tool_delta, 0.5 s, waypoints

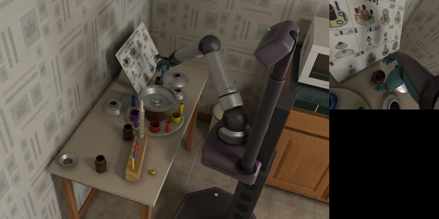R 56 1286 1736, -25 97 -6, -22 0 98, 72, tips 15 3 124, 23 90 125, 6 90 125, -10 40 66, -21 39 60. Base. Camera 1398, 4 67 74, 100 -7 0

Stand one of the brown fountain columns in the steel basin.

R482499562500500500499t500500500i500500500m500500500r500500499l500500500 B500500500
